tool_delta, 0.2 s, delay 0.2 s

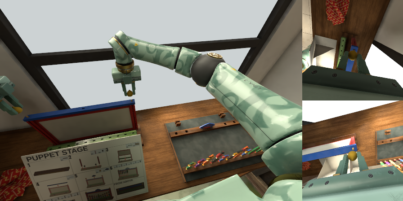R -100 350 422, 0 100 0, 97 0 23, 27. L -548 350 317, 0 100 0, -23 0 97, 27. Base. Camera 688, 0 69 72, 100 0 0

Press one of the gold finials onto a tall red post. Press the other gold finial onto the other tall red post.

R502502529500500501473 L497507529500500500473 B500500500
